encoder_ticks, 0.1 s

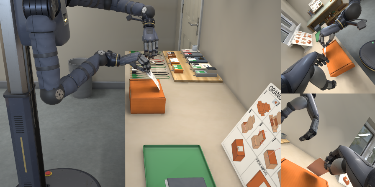R joints 2 10 -51 113 -64 -61 66, 492 -20 1023, 73 -4 -68, 68 -4 73, 0, tips 15 41 124, 22 52 125, 4 51 125, -12 50 121, -27 50 109. L joints 74 48 -82 98 102 -61 -45, 502 142 1052, 0 5 -100, -4 100 5, 65, tips 15 -7 124, 21 -87 125, 4 -87 126, -13 -88 122, -28 -89 109. Torso joints 835. Base. Camera 361 -1421 1505, 7 92 -40, 100 -6 3
2075,2157,1469,3336,1315,1359,2804,0,15,41,124,22,52,125,4,51,125,-12,50,121,-27,50,109,2886,2597,1113,3161,3209,1350,1536,65,15,-7,124,21,-87,125,4,-87,126,-13,-88,122,-28,-89,109,835,0,0,2048

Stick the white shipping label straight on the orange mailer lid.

2082,2179,1465,3325,1333,1388,2793,0,16,50,121,20,45,122,4,47,123,-12,50,121,-27,50,109,2886,2596,1113,3160,3208,1350,1537,65,15,-7,124,21,-87,125,4,-87,126,-13,-88,122,-27,-89,109,835,0,0,2048
